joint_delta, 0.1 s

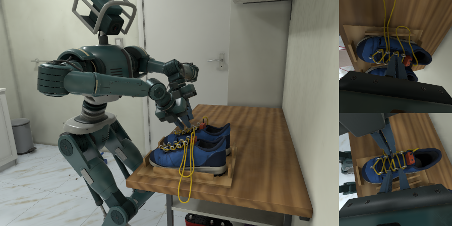R joints 97 60 -107 113 -79 39 -50, 472 -139 126, 28 59 -76, 94 0 34, 18. L joints 79 8 -78 98 58 -92 -6, 467 -72 139, 39 -14 -91, 92 0 40, 4. Torso joints 312. Base. Camera 802 -1015 435, -39 88 -27, 92 40 -3

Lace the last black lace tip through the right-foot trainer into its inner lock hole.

R535460487498463550597500 L467554514553471576482496 B500500500
